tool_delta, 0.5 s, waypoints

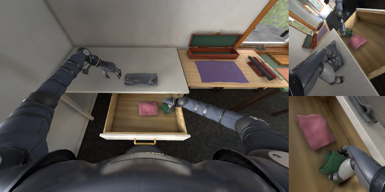R 196 751 371, 6 100 -7, -57 9 82, 74, tips 15 3 125, 21 92 125, 4 91 126, -13 89 122, -28 89 109. L -225 516 499, 4 99 13, -100 4 1, 62, tips 15 -8 125, 21 -85 126, 4 -85 125, -13 -85 121, -28 -88 109. Base. Head 0 57. Camera 1438, 0 84 54, 100 0 0

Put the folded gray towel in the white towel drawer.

R500499497500500500502t500499499i500501500m500501500r500504500l501505499 L500500500500500500501t500500500i500500500m500500500r500500500l500500500 B500500500
